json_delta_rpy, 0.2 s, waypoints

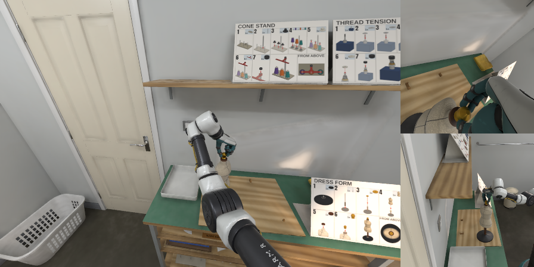R 613 -229 398, 0 0 -100, 23 -97 0, 19, tips 15 30 124, 24 64 125, 6 64 125, -9 40 58, -21 40 52. Base. Camera 84 -17 789, 88 -15 -44, -17 -99 0

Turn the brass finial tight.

{"arm": {"position": {"x": -0.3, "y": -0.4, "z": 0.6}, "rotation": {"roll": 0.1, "pitch": 0.0, "yaw": 0.3}, "grip": 0.21, "thumb": {"thumb_x": 0.0, "thumb_y": -1.5, "thumb_z": 0.0}, "index": {"index_x": 0.0, "index_y": 2.0, "index_z": 0.0}, "middle": {"middle_x": 0.6, "middle_y": 2.1, "middle_z": 0.0}, "ring": {"ring_x": 0.0, "ring_y": -0.5, "ring_z": 2.1}, "little": {"little_x": 0.0, "little_y": -0.8, "little_z": 1.3}}, "base": {"forward": -0.1, "left": -0.1, "turn_left": 0.0}}
